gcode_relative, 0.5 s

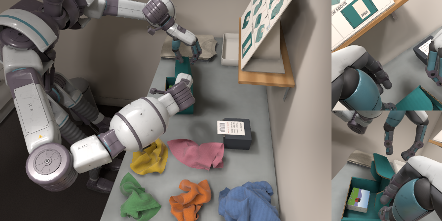R 610 -61 990, -19 37 -91, 21 92 33, 6, tips 22 45 153, 30 71 154, 6 72 154. L 622 76 1074, 6 2 -100, -100 1 -6, 29, tips 21 -33 153, 30 -83 154, 6 -82 155. Base. Camera 774 -872 1728, -19 68 -71, 98 21 -7

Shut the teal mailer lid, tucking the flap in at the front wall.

T1 G91 G1 X2.0 Y2.8 Z-21.2 A3.8 B0.0 C5.1 S8.4
T2 G91 G1 X-2.1 Y-8.9 Z-1.8 A-0.2 B-0.2 C0.3 S29.3
